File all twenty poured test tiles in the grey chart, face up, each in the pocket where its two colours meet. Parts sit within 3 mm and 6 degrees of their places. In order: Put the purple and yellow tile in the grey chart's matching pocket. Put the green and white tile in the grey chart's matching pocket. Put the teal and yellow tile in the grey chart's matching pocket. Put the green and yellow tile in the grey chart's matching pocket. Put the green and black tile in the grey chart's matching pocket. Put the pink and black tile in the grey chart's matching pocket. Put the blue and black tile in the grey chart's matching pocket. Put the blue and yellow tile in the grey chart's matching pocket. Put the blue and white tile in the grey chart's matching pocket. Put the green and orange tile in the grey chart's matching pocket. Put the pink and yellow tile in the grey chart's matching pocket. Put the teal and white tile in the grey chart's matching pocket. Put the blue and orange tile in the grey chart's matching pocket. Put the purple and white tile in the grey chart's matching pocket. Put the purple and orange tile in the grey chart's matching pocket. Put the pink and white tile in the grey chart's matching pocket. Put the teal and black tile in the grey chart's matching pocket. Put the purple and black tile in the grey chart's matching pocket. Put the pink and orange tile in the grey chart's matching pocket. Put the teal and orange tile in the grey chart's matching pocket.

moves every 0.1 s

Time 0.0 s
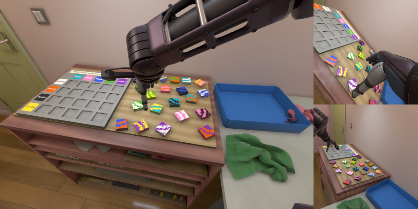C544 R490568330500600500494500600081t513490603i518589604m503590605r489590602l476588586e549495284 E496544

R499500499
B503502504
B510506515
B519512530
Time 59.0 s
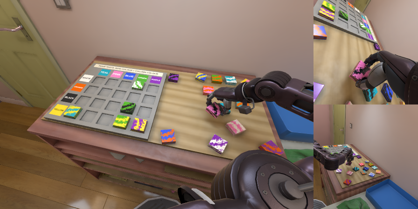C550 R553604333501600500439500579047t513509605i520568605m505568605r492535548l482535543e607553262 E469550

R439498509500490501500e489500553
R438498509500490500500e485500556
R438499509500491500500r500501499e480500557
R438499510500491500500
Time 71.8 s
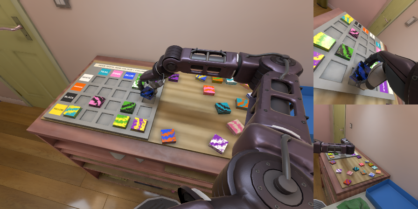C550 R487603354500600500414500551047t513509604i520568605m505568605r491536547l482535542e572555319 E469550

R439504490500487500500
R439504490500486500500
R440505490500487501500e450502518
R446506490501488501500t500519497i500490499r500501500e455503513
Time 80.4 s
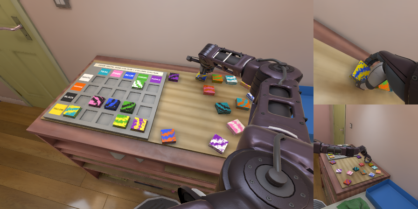C550 R561617400500600500549500587047t513509604i520569605m506569605r492534553l482533548e574560317 E469550

R500484499r500500498l501500498
R498478498r500500498
R486476491500495500500r500500498l500500498
R474477484500488500500
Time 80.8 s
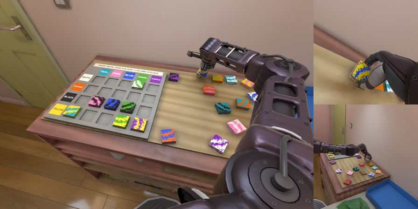C550 R559610399500600500548500588047t513510604i520569605m506569605r492534551l483533546e576557316 E469550

R462481476500483500500m499490498r500500498l500500498
R457486472500480500500
R453490471500479500500
R453493471499478500500r500501498l500501499
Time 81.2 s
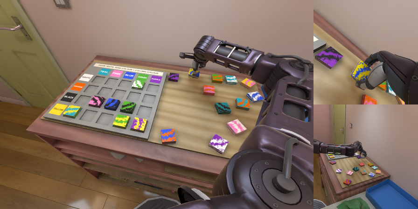C550 R544604390500600501525499597047t513509604i519569605m505569605r492534549l482533544e580555313 E469550

R453495471499478500500
R453496471499478500500
R453497471500478501500
R452497471500478501500e495497505
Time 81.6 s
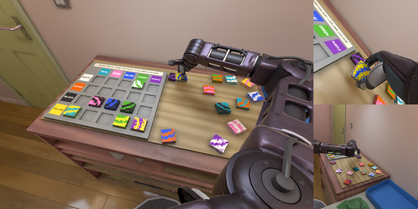C550 R526603379501600500496500600047t513509604i519569605m505569605r492534548l482534544e580555313 E469550

R453497471500479501500
R452497470500479500500
R453499470499479500500
R453499471499478500500
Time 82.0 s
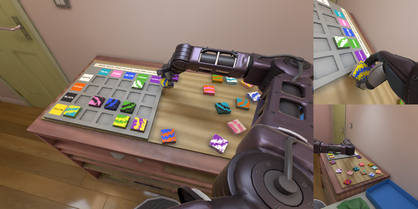C550 R508602368500600501468500595047t513509604i519569605m505569605r492534548l482534544e576555316 E469550

R454500472499478500500
R453500471500478500500
R453500471500479500500e480499513
R453500471500479501500
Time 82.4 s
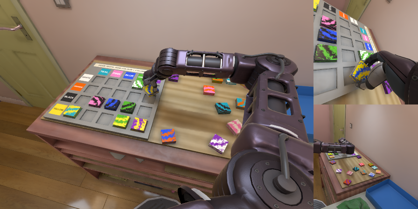C550 R490602358501600500443500582047t513510604i519569605m505569605r492534548l482534544e569556321 E469549

R453501471500479501500
R454502471500479500500
R454502471500479500500
R453503471500478500500
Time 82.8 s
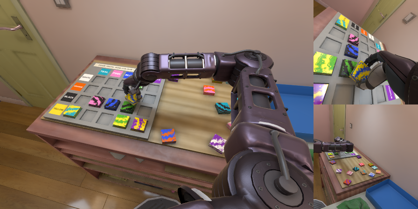C550 R473603347500600500422500563047t513510604i519569605m505569605r492534548l482534544e558556326 E469550

R453504471500478500500e465503511
R454505471500479500500e463500510
R459506474500481501500
R464507477500483501500
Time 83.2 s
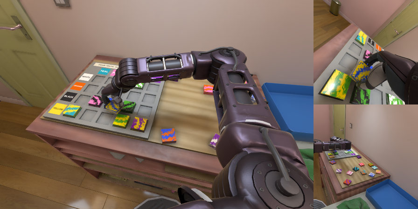C550 R455604337500600500408500538047t513510604i519569605m505569605r492534548l482534544e544556330 E469550

R472507482500487500500
R478508485500490500500
R485508489500494500500
R492507494500496500500
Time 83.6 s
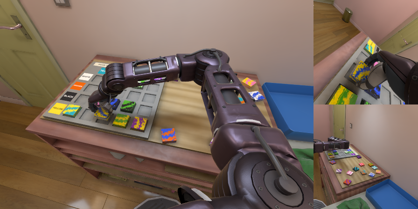C550 R446607331500600500403500524047t513510604i519569605m505569605r492534548l482534544e535558331 E469550

R497504497
hold
hold
hold
R500505499
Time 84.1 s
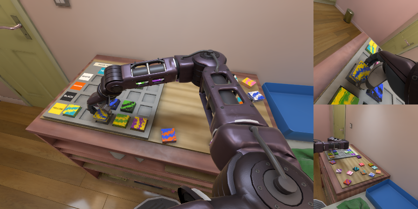C550 R445608331500600500403500523047t513510604i519569605m505569605r492534548l482534544e534559331 E469550

R500510500500499501500
R500512500
R500509500
R499506498
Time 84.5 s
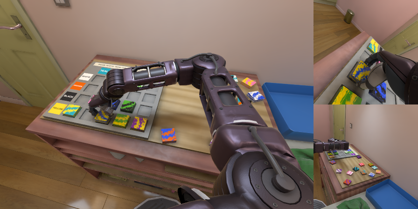C550 R445612331500600500402500522047t513510604i519569605m505569605r492534548l482534544e535561331 E469550

R499504498
Rt500519497i500490499r499501499l500501499
R500501499
hold
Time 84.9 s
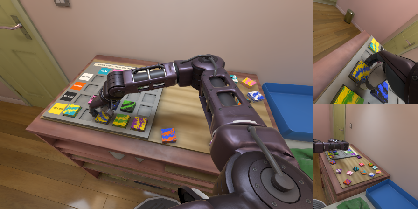C550 R445613331500600500402500522047t512509604i520569605m505569605r491535547l482535543e534562331 E469550

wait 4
R500500499
hold
hold
R500501498t500510499i500495500m500495499
R500502499t501500500i500499500m500499500
Rt500498500i500502500m500502500
R500502499500500499500t500496500i500504500m500504500
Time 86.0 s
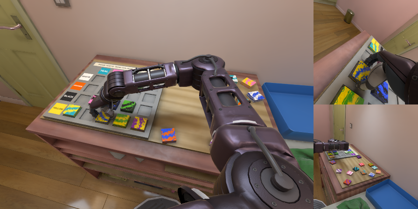C550 R445614331499600500402499522050t512507604i520570605m505570605r491535547l482535543e535562331 E469550

R500501499t500494500i500507500m500508500r500500501l500500501
R499498499t500494500i500506500m500508500r500499505l501498502
R499491499i500506500m500508500l501498504
R501482499t500499500i500502500r500499503l500499503
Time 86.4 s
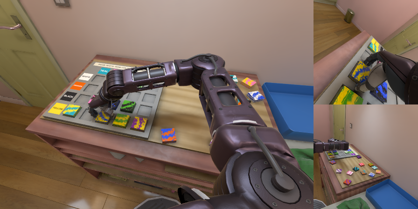C550 R445612331500600500402500522064t512502604i520577605m505578605r491534551l482533546e534561331 E469550

R515478501500503500500i499500500m500499500r500500502l500500502
R532480504500506500500t500501500i500499500l500501503
R547485508500509500500r500500502
R555489510500510500500l500500501
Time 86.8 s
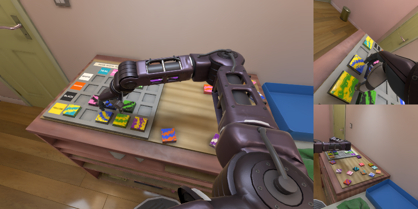C550 R458605333500600500405500530062t512502604i520576605m505577605r491534553l482534549e545558330 E469550

R558493510500511500500m500499500r500500502l500500501e557492484
R559495509500512500500
R558496509500512499500r500500502
R559496510500512499500
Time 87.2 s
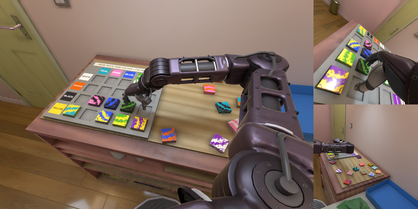C550 R481603337500600500411500545062t512502604i520576605m505576605r491534555l482534549e566555323 E469550

R559497510500511499500
R558497510500511500500
R558498510500511500500
R558498510500511499500
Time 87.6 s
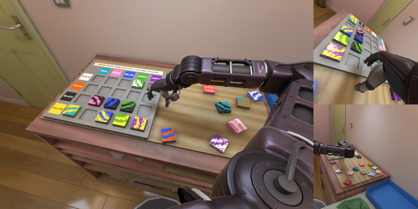C550 R504602341499600500418499558062t512502604i520576605m505576605r491534556l482534549e585554309 E469550

R559499511500511499500
R558499511500512499500
R559500511500512500500
R558500510500511500500e522497462
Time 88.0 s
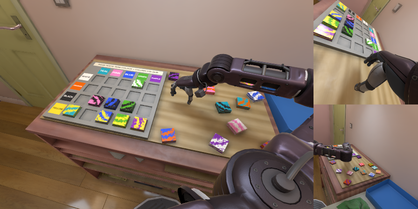C550 R527602345500600500428499570062t512502604i520576605m505576605r491534556l482534549e597552293 E469550

R559500511500511500500e520499462
R558500510500511499500e515500466
R558501511500512499500e512500470
R558501511500512499500
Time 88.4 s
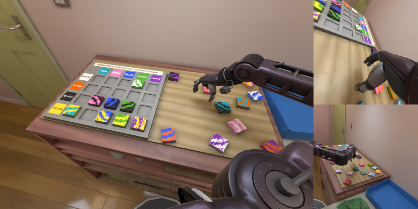C550 R549602350500600500439500580062t512502604i520576605m505576605r491534556l482534549e603552279 E469550

R558501511500512500500
R558501511500511500500
R558502511500511500500
R559503511500512499500
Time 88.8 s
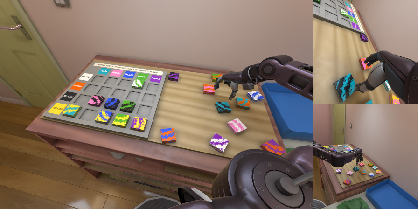C550 R573603354499600500452499588062t512502604i520576605m505576605r491534556l482534549e605551272 E469550

R558503511500512499500e502504494
R557504511500512499500e501505498
R558505511500511499500e499506502
R556505511500511499500e498505506
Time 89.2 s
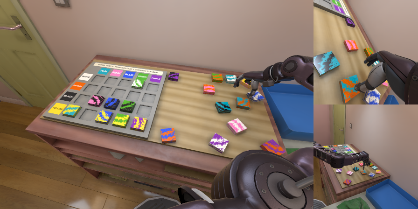C550 R595605358500600500466500594062t512502604i520576605m505576605r491534556l482534549e605552270 E469549

R551506510500510499500
R544507508500509500500
R534507506500507499500
R526507505500506499500
